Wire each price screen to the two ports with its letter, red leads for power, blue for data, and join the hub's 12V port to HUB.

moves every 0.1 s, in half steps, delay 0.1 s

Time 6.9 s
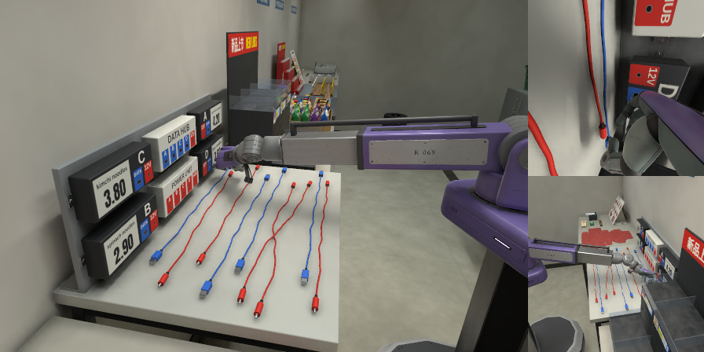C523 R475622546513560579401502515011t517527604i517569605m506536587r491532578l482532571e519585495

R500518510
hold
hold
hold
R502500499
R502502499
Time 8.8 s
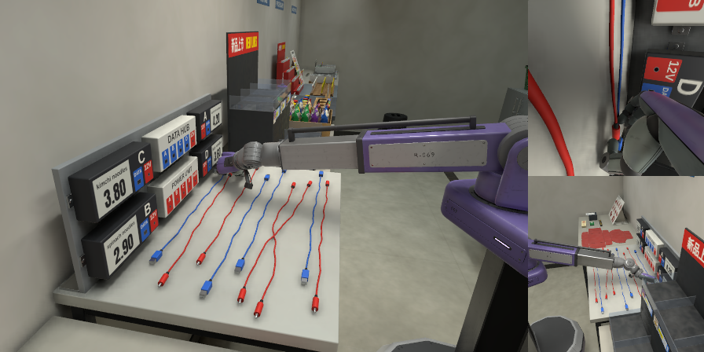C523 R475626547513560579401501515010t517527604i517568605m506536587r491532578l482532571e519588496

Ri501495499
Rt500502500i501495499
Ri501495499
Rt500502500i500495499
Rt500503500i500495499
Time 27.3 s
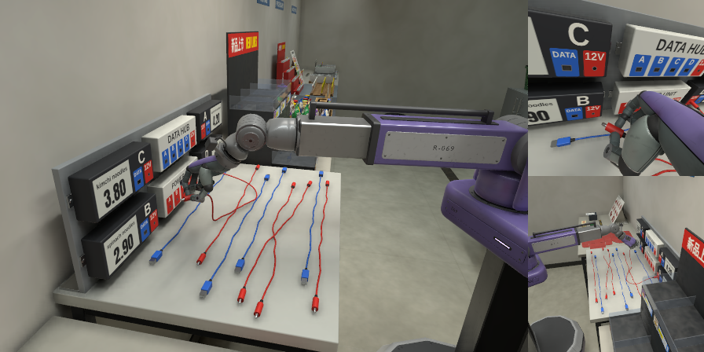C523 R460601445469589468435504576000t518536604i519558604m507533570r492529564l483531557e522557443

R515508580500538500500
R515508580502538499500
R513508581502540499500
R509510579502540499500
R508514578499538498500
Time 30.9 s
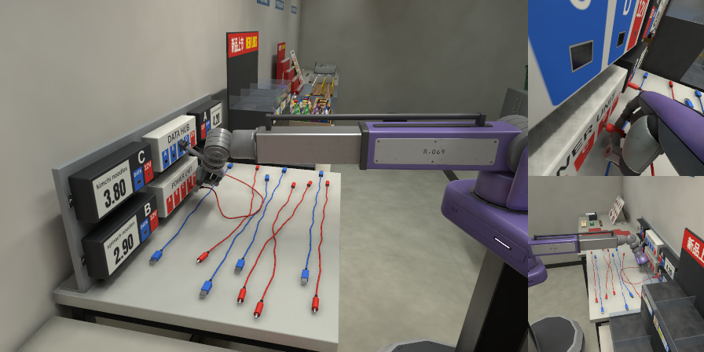C523 R454617493458591499511506599000t518537604i520557603m507533570r492529564l483531557e500570462

R493500501t504525480i504477480
R490500500t504526480
R487500500t505527479l501500500
R487500500
R484500500t506526478
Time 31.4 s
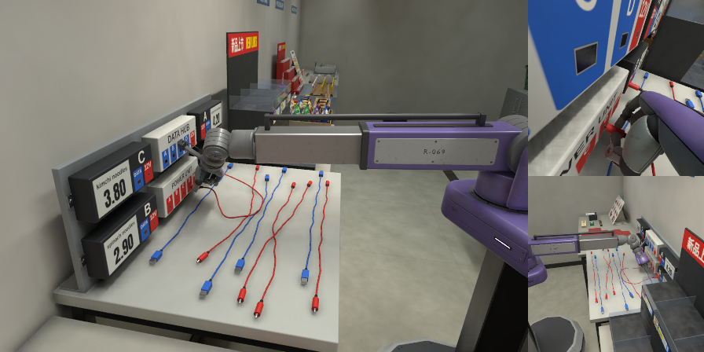C523 R453617493458591499511506599000t516537604i519557603m507533570r492529564l483531557e499570462

R484502500
R484502500
R484500500
R482502499
R478502502t505526478i506477479
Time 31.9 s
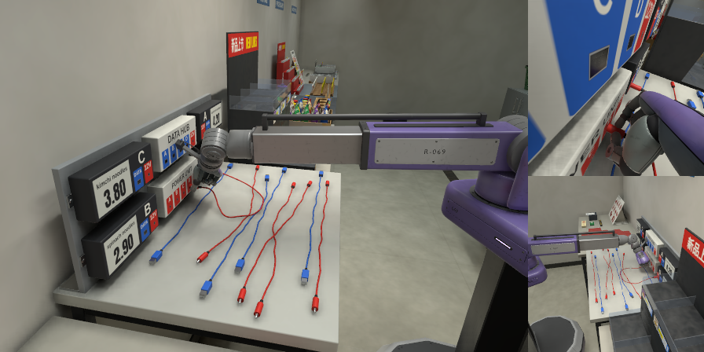C523 R451617494458591500512506599000t516537604i519557603m507533570r492529564l483531557e497571462

R476502501
R476502501
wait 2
R478504502
R477504503
R474504503
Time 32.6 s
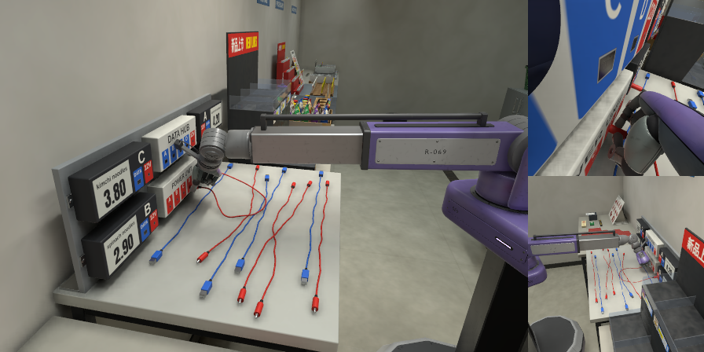C523 R451617493457590500512506599000t514538604i519557603m507533570r492529564l483531557e496571462

R477504503
R490502500
R504500499t507520486i505481485
R512500498t502507496i501493496
R512498498t499500500i500501500r500500501l501500500
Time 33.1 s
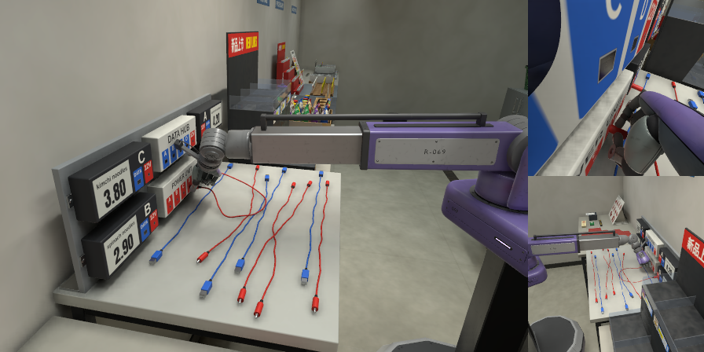C523 R451617493457590500511506599000t515538604i519557603m507533570r492529564l483531557e498570462

R509498498t498499499r500500501l500500501
Rt498499499i500501500r500500499l499500500
R506498501i500501500r500500499l500500499
R506494501t499499499l501500500
R510474497499492496500t499495501i499505501m500500502r500500502l501500502
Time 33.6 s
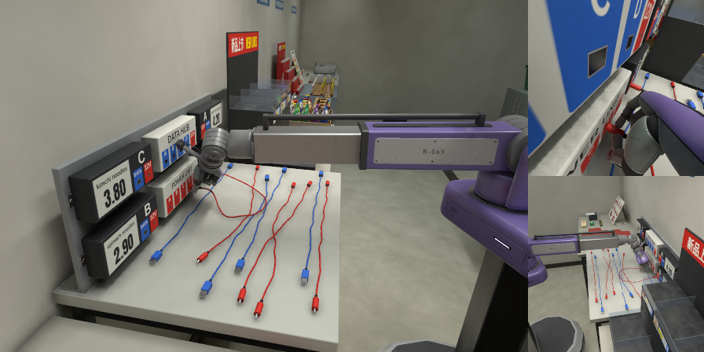C523 R452617493458591499511506599000t513536604i519560604m507533570r493529564l482531556e499570462

R521456494498486488500t501490500i499508501m500500506r500499505l500500508
R536454494498478481500t503488501i499510501m500500509r499501509l500500506
R549464494498472478500t503489501i499511501m500502508r499501508l500501509
R552472502499468476500t502491502i498511500m500503509l500501505
R548480513499468476500t500490504i498511504m499503508r500501503l500501505
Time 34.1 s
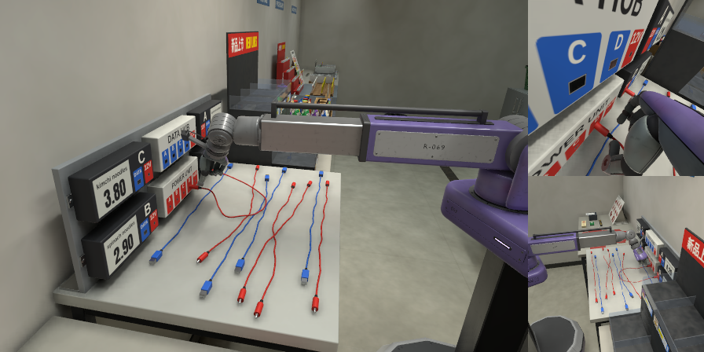C523 R460609492471595492495507600015t515523605i517572605m507534579r492530573l483531565e506559465

R538486529501468476500t499489507i498511508r500501503
R528490539501468476500t500488512i499511513
R521494549504468476500t500490513i500511513r499501502l500501502
R516496556506468475500t500490509i500510508l500501502
R516496559507468477500t500489505i500510502l500501502
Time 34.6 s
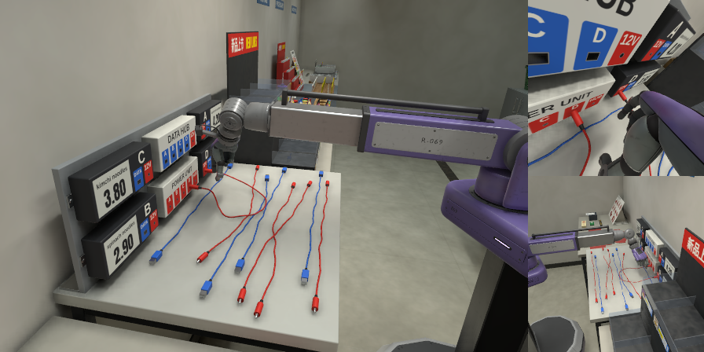C523 R469606500495599489469509595042t515506619i515591621m506536586r491531577l482532568e508555476

R515496557508468478500t500488502i500509498
R516496559510468477500t501488500i500509497
R515496557511468478500l500500501
R516498556511468478500t500496500
R516498556512468480500
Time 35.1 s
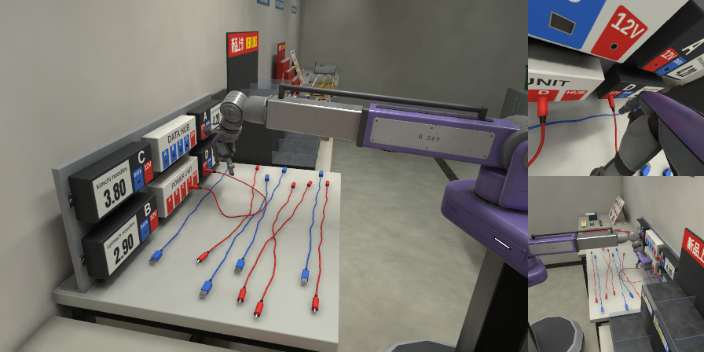C523 R473606515517599498445511583064t516491622i515603619m506536586r491531578l482532570e507554489

R518496558515468480500t499500500
R516496556515468480500
R516498556516468482500
R515498557518468484500
R515496554518468484500
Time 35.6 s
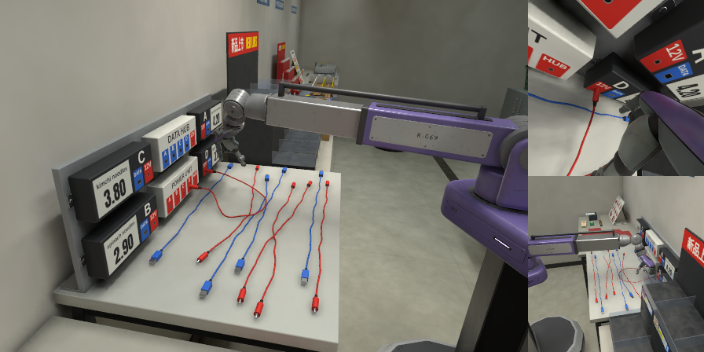C523 R478606531531593518426512566065t515490622i515604618m506536586r491531578l482532570e508555498

R515498554519468485500
R517502553519468485500
R517508553520468487500
R515514552521468488500
R514520547520468489500
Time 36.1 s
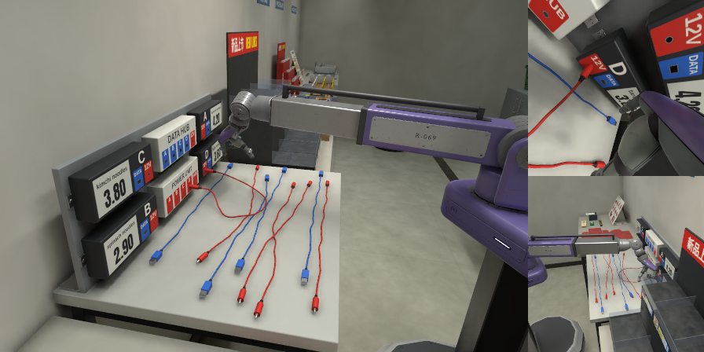C523 R481606546535584542412514545065t515490622i515604618m506536586r491531578l482532570e513559505

R515528544521468491500
R514536543521468491500
R510534535519472492500
R510532528515478496500
R506518513509488498500
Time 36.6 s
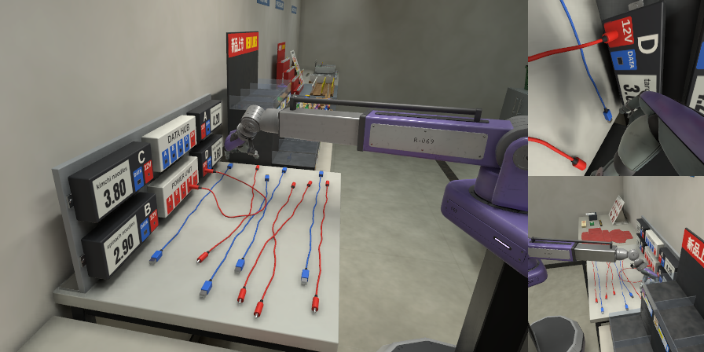C523 R484614557527572564404516523065t515490622i515604618m506536586r491531578l482532570e520570510

hold
R502498499
hold
hold
R491508502501500502500
R483518501
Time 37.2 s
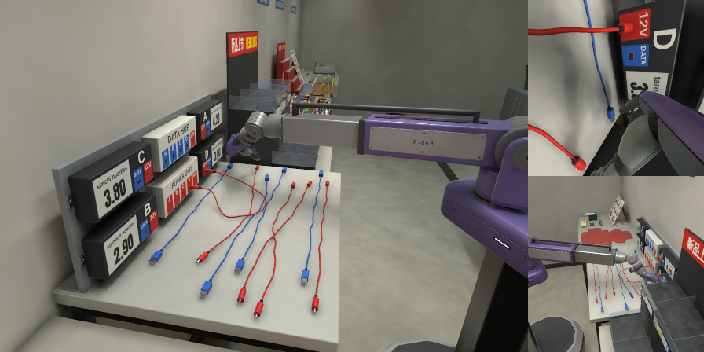C523 R484616558525570567403516520065t515490622i515604618m506536586r491531578l482532570e520572510

R483522501
R490522500
R497522500
R504518499
R519510495
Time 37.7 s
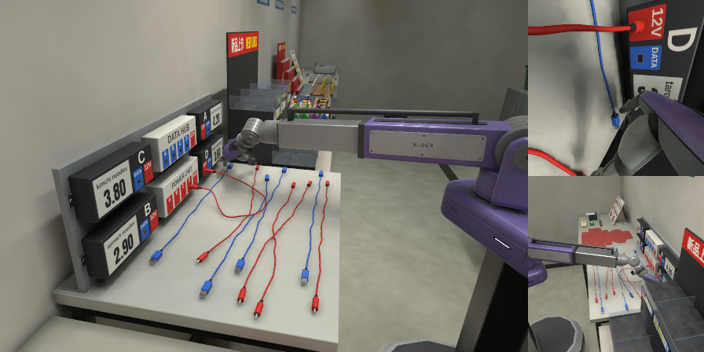C523 R481622559525570567403516520065t515490622i515604618m506536586r491531578l482532570e518577511

R538502493
R548498490
R547494491t500502500i500498501
R525476496t500506500i500495502
R500460500501502502500t500509500i500492502
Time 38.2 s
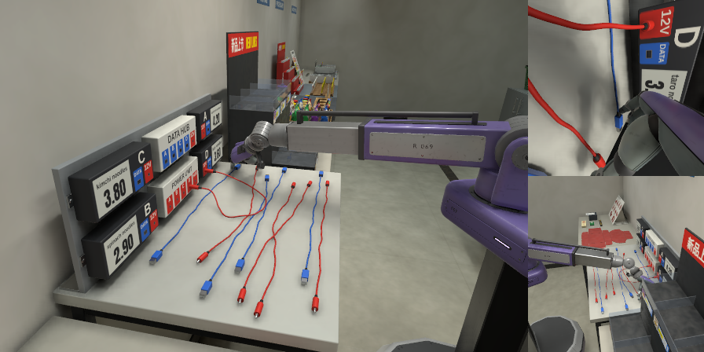C523 R490622557525570567403515519063t515491622i515603619m506536586r491531578l482532570e527576508

R472466507511510504500t500511500i500491503
R455486510519518505500t500510498i500491501
R452502510522520505500t500511491i500491497
R461508508521516507500t500511487i500491491
R478504505514510504500t500509488i500490487
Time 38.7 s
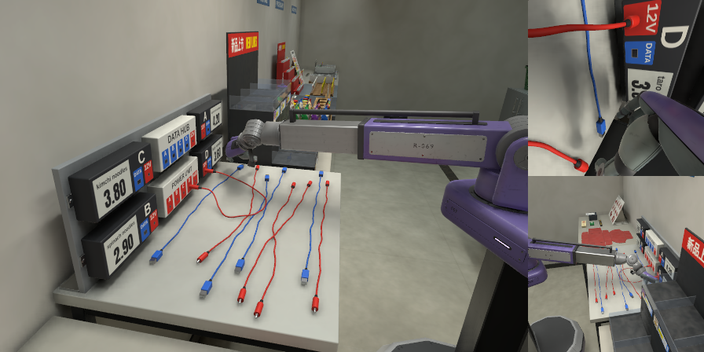C523 R482617559530563572406509532039t515508617i515589620m506536586r491531578l482532570e515579505

R493500501t501509491i501490487
Rt501509494i501490491
Rt502510496i502490496
Rt501510498i501491499
R501502502t501504499i501495500
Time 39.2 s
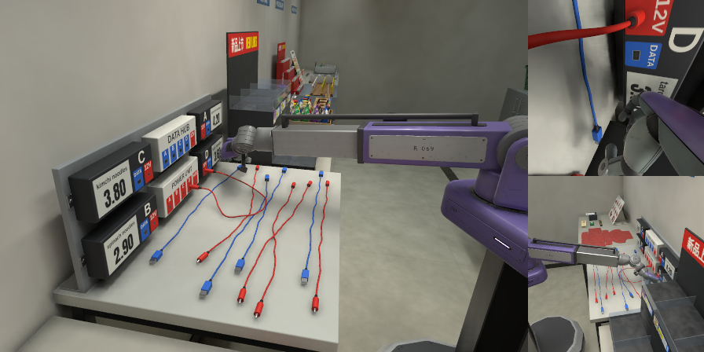C523 R480618559531560574407506535017t517522605i517574605m506536586r491531578l482532570e514580505

R509518511499500498500t500503500i500495500
R516534520499502498500
R515542522
R511538517t500499499i500498499
R506522508t500501498i501496498m500500499r500499498l501500499
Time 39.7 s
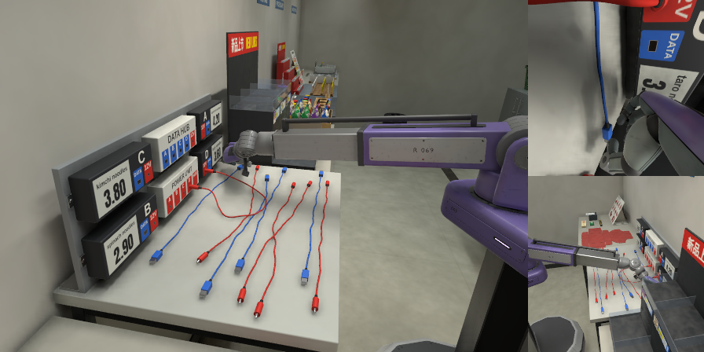C523 R482625563533560573407507536010t517527605i517568606m506536586r491531578l482532570e515586508

Rt500501500i500500499m500500501r501500500l500500501
R502500499t500501500i500498500r500500499
Rt501502500i501496499m501499498r500499497l501500499
Rt501505498i501493498m501498496r500499496l502499496
Ri501492497r500499496
Rt500505499i501494498m500498496r500499496l502499496
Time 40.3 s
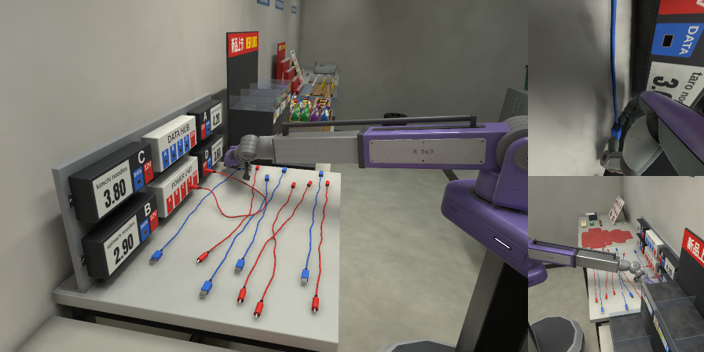C523 R483627564532560573407507536003t518530603i518562603m507534584r491530576l482532567e515587508

R502500499t500505499i501495498m500498496r500499496l501499496
Rt500504500i500497500m500499496r500499496
Rt500504499i500496499m500499496r500499496l501500496
Ri501496499m500499496r500499496l501500496
R501502502t500505498i501493498m500499496r500499496
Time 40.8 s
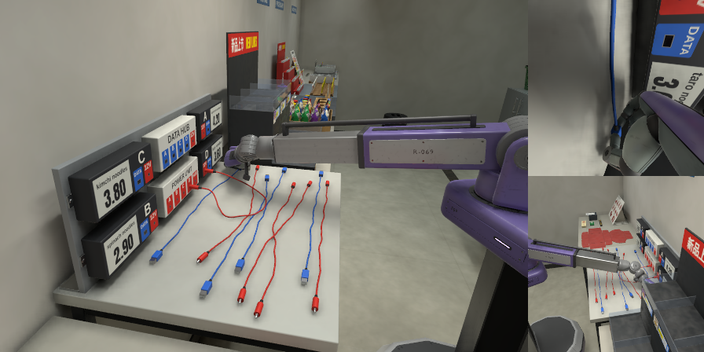C523 R483627564532560573407507536000t518534603i519560603m507533579r492529571l483530562e515587508

Rt501505498m500499496r500499496l500500497
Rm500500496r500500496
R501502502
hold
Rt501505497i501494497m500501498r500500497l501501500
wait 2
R501474502500490500500t501508495i502491495r500501498
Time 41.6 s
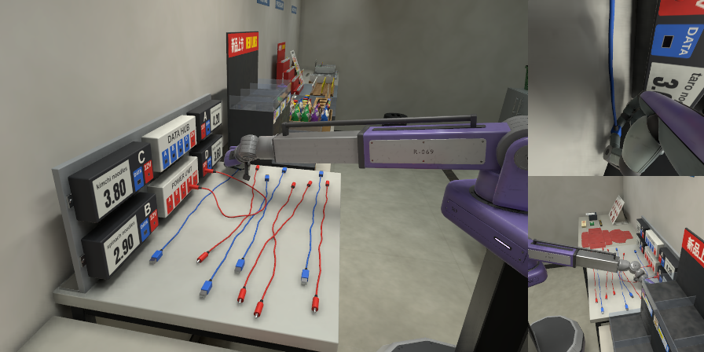C523 R483627563532560573407507536000t518535604i519560604m507532571r492528565l483531557e515587508

R502448499500480500500t501510494i502489494l500500501
R501436492500472500500t501508495i502490495m500500499
R502448483498468501500t501509494i502490494
R500462477498464501500t501510494i502489494
R499474470498460501500
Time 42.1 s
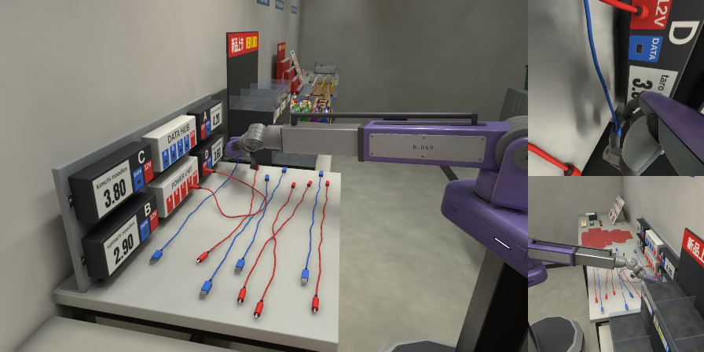C523 R482616562517561578402507516000t518535604i519559604m507533570r492529564l483531557e524577509

R500478467498460501500
R500480467498462501500
R498482468498460501500
R498484468498460501500
R500482467498460501500
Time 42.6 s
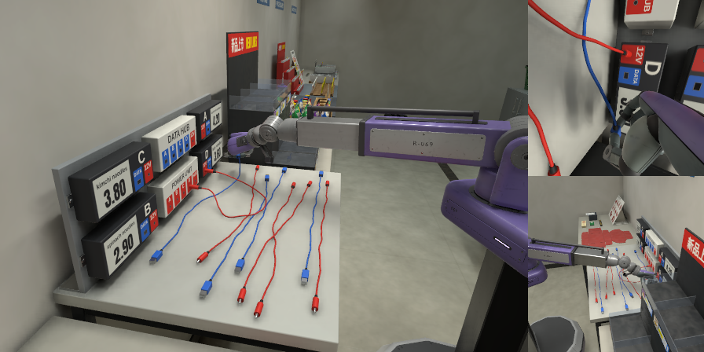C523 R480611553489562578402507481000t518535604i519559604m507533570r492529564l483531557e535573509

R500482467498460501500
R500482467498460501500
R497482467498460501500
R495484468497460502500
R495488471496460501500
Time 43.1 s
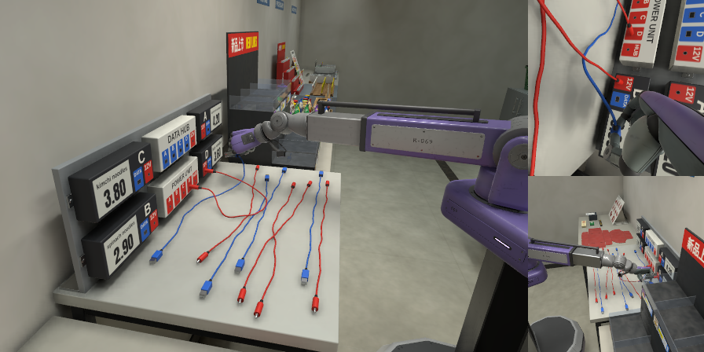C523 R479607545463562570414506449000t518535604i519559604m507533570r492529564l483531557e541569513

R493494472497460500500
R490500477497460500500
R485506481497458500500
R483514485497458500500
R480522491497460500500
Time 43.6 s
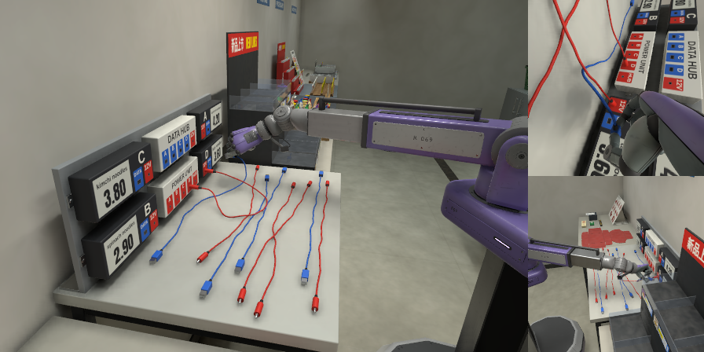C523 R475606538441563551437504423000t518535604i519559604m507533570r492529564l483531557e540570522

R478526495497460500500
R473530496498460501500
R475530497498460501500
R478528497499466498500
R482522499499474498500
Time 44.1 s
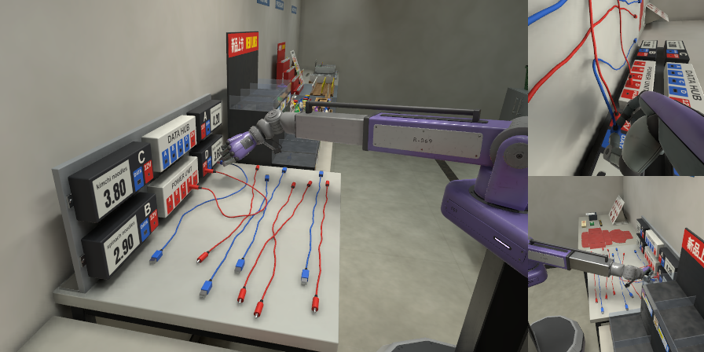C523 R469613536428563530464503407000t518535604i519559604m507533570r492529564l483531557e533575532

R489512499499484498500t501508494i502491495l501500500
Rt500505496i501494497
Rt500504497i501495498
hold
hold
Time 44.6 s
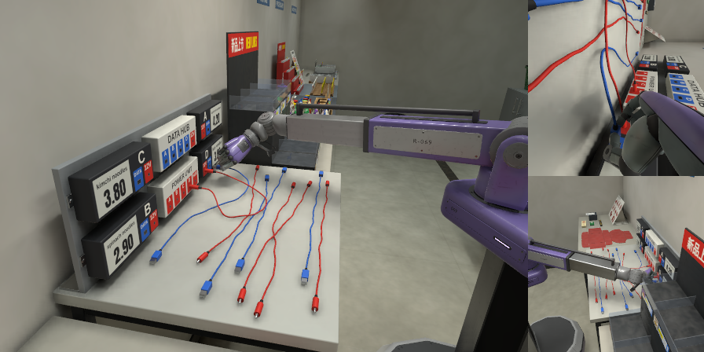C523 R466616536426564520476503403000t518535604i519560604m507533570r492529564l483531556e527578538

R491496502t500503497
R482496504
R482496504
R487496503
R491498502
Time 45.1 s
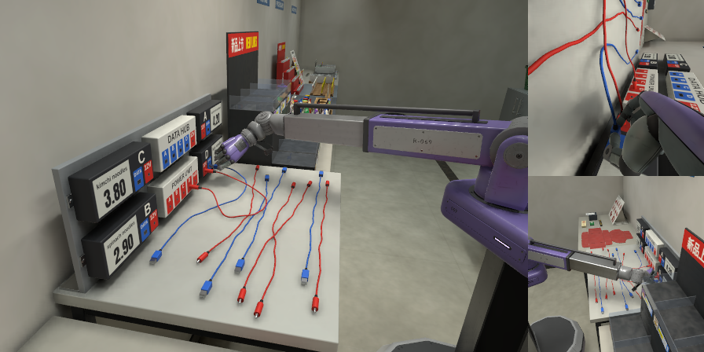C523 R463616537426564520476503403000t518535604i519560605m507533570r492529564l483531556e524577539

R493498501
R493500501
R490498500
R493500501t500504497i501493496
Rt500506496i501492495
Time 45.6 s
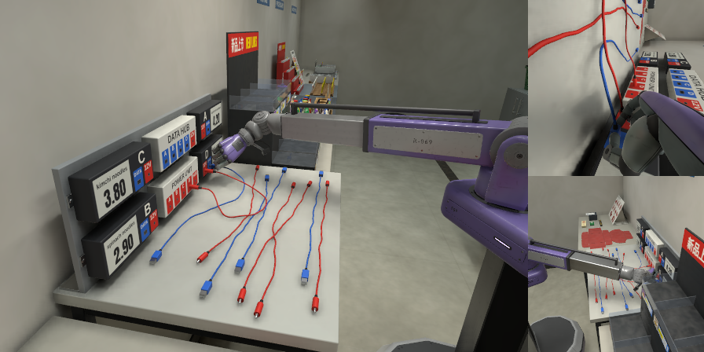C523 R461616537426564520476503403000t518535604i519560605m507533570r492529564l483531556e522577539

R497500500t500507496i501491495
Rt500508495i502490495
Rt500509494i502489494
hold
Rt501516490i504483489m500500502l500500502
R494500499t503524482i506476480
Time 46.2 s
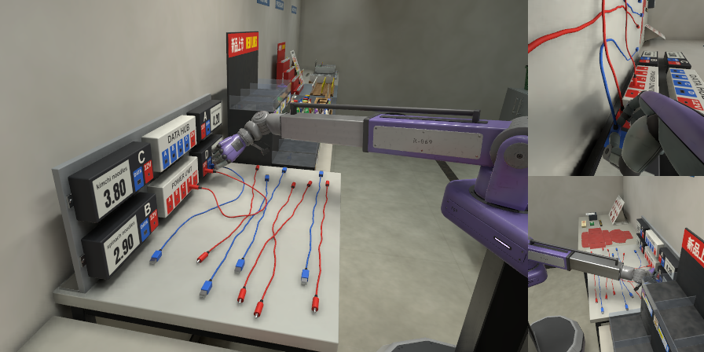C523 R461616537426564521476503403000t518535603i519560604m507533570r492529564l483531556e522578539

R490500500m500500501
R487500500t503526480i506476480m500500499l501500501
R486502498500498500500l501500500
R484502500
R483502498
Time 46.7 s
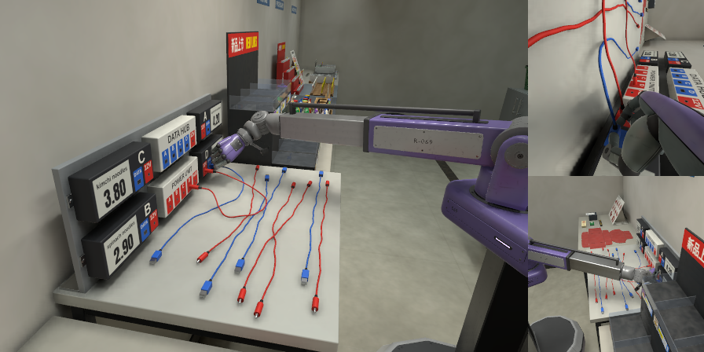C523 R460616538425563520476503403000t519535604i519558603m507532570r492529564l483531557e521578540

R482504499
R482504499
hold
hold
R482504499
R479504499
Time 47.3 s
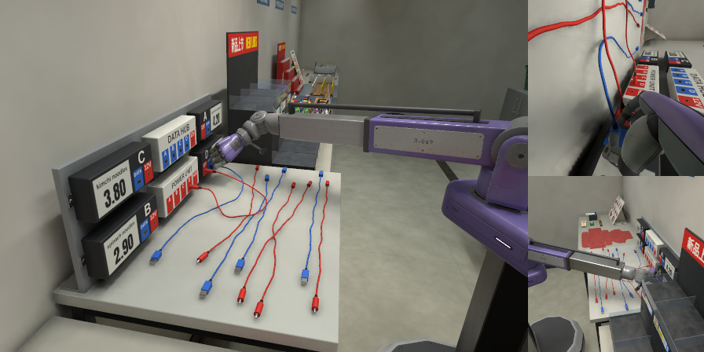C523 R460616538425563520476503403000t520535604i519559603m507532570r492529564l483531557e520578540

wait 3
R480506501
R477506500
R477506500
hold
R490502500
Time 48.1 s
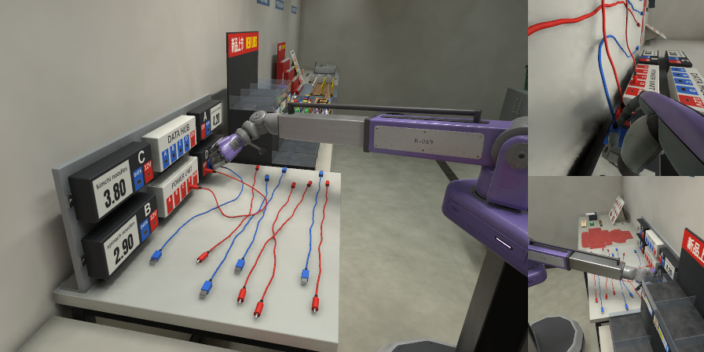C523 R459616538425563521476503403000t520535604i519559603m507532570r492529564l483531557e520578540

R502500499t501521487i504481486
R506498498t500508496i501493496
R509498498t501500499i500501500r500500501
Rt501499499r500499500
Rt501498499i500500499r500500499
